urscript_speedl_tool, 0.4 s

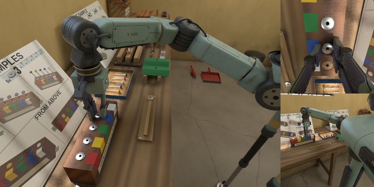R -131 379 382, 0 100 0, -99 0 13, 22. Base. Camera 479, 1 62 78, 100 -1 0

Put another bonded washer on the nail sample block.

speedl(in_tool([-0.001, 0.000, 0.003, 0.00, 0.00, 0.00]), a=5)
rq_move(184)
set_base([0.000, 0.000, 0.000])
